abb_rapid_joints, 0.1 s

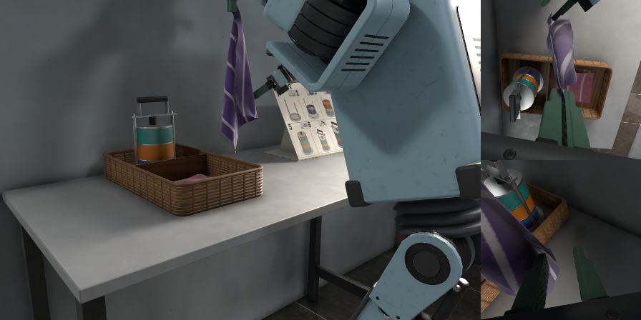R joints 111 42 -101 119 44 -39 55, 528 -47 225, 58 57 -58, 70 -71 1, 28. L joints 145 9 -97 61 123 -107 -45, 498 56 482, 0 0 -100, -99 16 0, 2. Torso joints 469. Base. Camera -365 800 304, 73 -65 -22, -67 -74 0
T_ROB_R: MoveAbsJ [111.4,42.0,-101.3,118.6,44.5,-39.5,55.4], vmax, fine, tool0;
T_ROB_R: g_MoveTo 28.0;
T_ROB_L: MoveAbsJ [145.3,9.2,-97.0,60.8,122.7,-106.9,-44.9], vmax, fine, tool0;
T_ROB_L: g_MoveTo 1.7;
Set_torso [468.7];
Set_base [0.0,0.0,0.0];

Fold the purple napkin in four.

T_ROB_R: MoveAbsJ [111.8,41.8,-101.5,118.4,45.4,-39.7,54.9], vmax, fine, tool0;
T_ROB_R: g_MoveTo 0.0;
T_ROB_L: MoveAbsJ [145.3,9.2,-97.1,60.8,122.7,-106.9,-44.8], vmax, fine, tool0;
T_ROB_L: g_MoveTo 0.0;
